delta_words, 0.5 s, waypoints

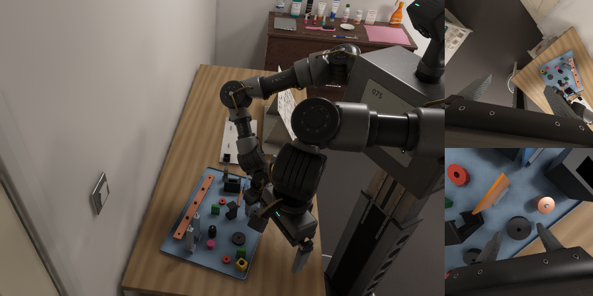R 187 1135 933, 0 100 0, 80 0 61, 72. L 144 614 419, 0 100 0, -46 0 89, 110. Base. Camera 1952, 3 66 75, 100 -5 0

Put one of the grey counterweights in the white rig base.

R down 17 L right 0
